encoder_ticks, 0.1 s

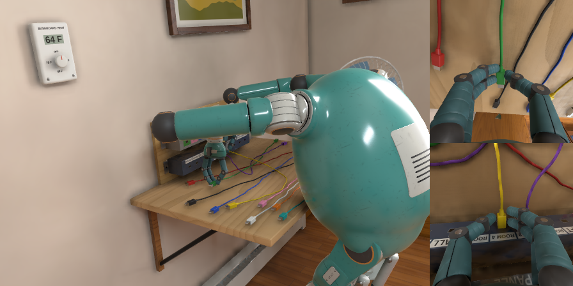R joints 106 29 -78 61 92 -77 -53, 602 13 73, 6 14 -99, -31 95 11, 18, tips 0 -18 145, 12 17 146, -12 18 146. L joints 83 71 -68 122 82 -89 87, 408 236 42, -2 11 -99, -96 -30 -2, 8, tips 0 13 145, 12 -11 146, -12 -14 147. Torso joints 431. Base. Camera -639 984 553, 78 -57 -27, -61 -79 -9
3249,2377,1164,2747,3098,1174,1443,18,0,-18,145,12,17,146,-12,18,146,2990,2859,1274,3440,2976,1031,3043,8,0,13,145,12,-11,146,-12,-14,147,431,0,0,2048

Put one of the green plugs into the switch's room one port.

3261,2413,1175,2801,3103,1156,1478,31,0,-25,146,12,23,146,-12,23,146,2989,2866,1272,3473,2964,1033,2969,0,0,-3,138,12,0,141,-12,-1,142,431,0,0,2048
